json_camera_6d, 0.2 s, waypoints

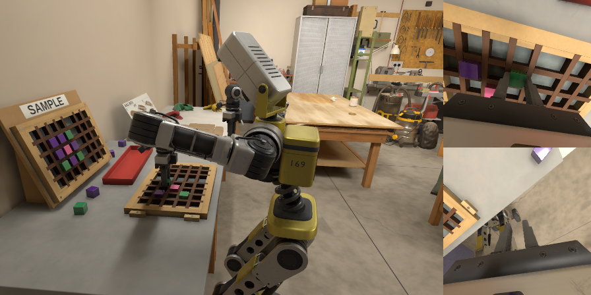R 48 -63 1343, -3 94 34, 48 -29 83, 23. L -217 128 1068, -4 94 35, 7 -34 94, 31. Base. Camera 536, 3 -94 -35
{"right": {"position": [0.048, -0.063, 1.343], "rotation": [-0.878, -0.185, 0.442, 0.478, -0.288, 0.829], "gripper": 0.023}, "left": {"position": [-0.217, 0.128, 1.068], "rotation": [-0.997, -0.059, 0.051, 0.068, -0.342, 0.937], "gripper": 0.031}, "base": [0.000, 0.000, 0.000]}

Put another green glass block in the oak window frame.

{"right": {"position": [0.048, -0.063, 1.343], "rotation": [-0.878, -0.185, 0.442, 0.478, -0.288, 0.830], "gripper": 0.023}, "left": {"position": [-0.217, 0.128, 1.068], "rotation": [-0.997, -0.058, 0.051, 0.068, -0.343, 0.937], "gripper": 0.043}, "base": [0.000, 0.000, 0.000]}
